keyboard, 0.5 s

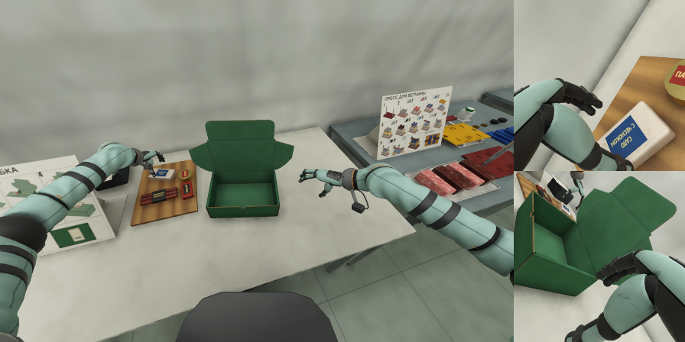R 186 469 350, -28 94 20, -77 -34 54, 70, tips 12 -3 105, 18 80 106, 3 81 105. L -423 534 505, 0 100 6, -6 6 -100, 69, tips 12 2 105, 18 -80 106, 3 -80 105. Base. Head 0 43. Camera 1409, 0 74 67, 100 0 0

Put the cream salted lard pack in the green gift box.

L> a1 f32 s1 x6 thumb 0 -4 0 index 0 4 0 middle 0 5 0
